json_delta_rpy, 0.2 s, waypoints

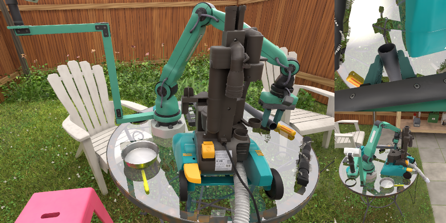R 289 335 132, -6 -7 -100, -25 -96 9, 30. Camera 826 -182 502, -88 19 -43, 23 97 -4

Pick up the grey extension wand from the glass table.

{"arm": {"position": {"x": -2.0, "y": 0.2, "z": 20.0}, "rotation": {"roll": -0.1, "pitch": 0.1, "yaw": 0.0}, "grip": 0.00}}
